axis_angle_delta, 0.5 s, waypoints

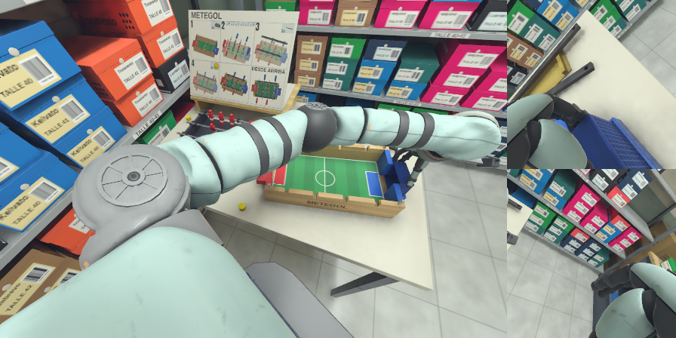R 502 -216 327, 0 0 -100, 100 0 0, 81, tips 13 -10 103, 18 89 104, 3 90 105. L 603 34 75, -23 -7 -97, -78 -59 22, 81, tips 12 11 103, 18 -83 106, 4 -82 106. Base. Head 48 49. Camera 105 56 552, 35 49 -80, 74 -67 -9

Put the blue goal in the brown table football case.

right position: 0.0 0.0 0.0; rotation: -0.87 0.49 0.05 0.2
left position: -0.4 -0.1 -0.8; rotation: -0.17 -0.99 0.00 4.8; gripper: 6.5; thumb: 0.0 -1.2 0.4; index: 0.0 0.5 0.0; middle: -0.1 0.2 0.0
base: 0.0 0.0 0.0
